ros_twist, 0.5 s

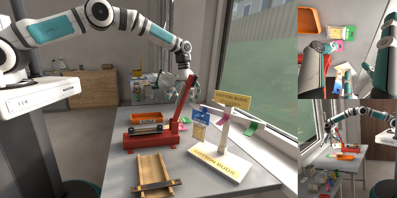R 671 384 155, 13 -16 -98, 87 -45 19, 87, tips 0 -52 147, 113 -37 129, 31 42 147, -30 41 147, -113 -36 129. Base. Camera 660 -343 386, -25 92 -32, 97 25 -2

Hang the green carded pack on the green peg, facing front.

twist: {linear: {x: 0.014, y: 0.056, z: -0.164}, angular: {x: 0.30, y: 0.20, z: -0.72}}
gripper: {position: 0.088}
thumb: {thumb_x: 0.000, thumb_y: 0.000, thumb_z: 0.000}
index: {index_x: 0.000, index_y: 0.000, index_z: 0.000}
middle: {middle_x: 0.000, middle_y: 0.000, middle_z: 0.000}
ring: {ring_x: 0.000, ring_y: 0.000, ring_z: 0.000}
little: {little_x: 0.000, little_y: 0.000, little_z: 0.000}
cmd_vel: {linear: {x: 0.000, y: 0.000}, angular: {z: 0.000}}
